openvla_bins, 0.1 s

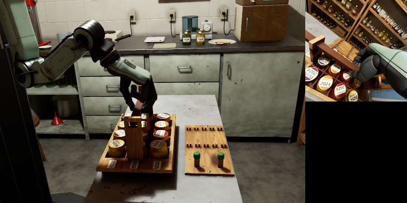R -44 13 901, 5 92 39, 100 -1 -10, 18, tips 19 37 148, 30 74 150, 8 74 149, -13 52 68. Base. Camera 531, -5 -92 -38

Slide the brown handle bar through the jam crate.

128 129 126 128 128 129 8 128 128 128 128 128 128 128 128 128 128 128 128 128 128 128
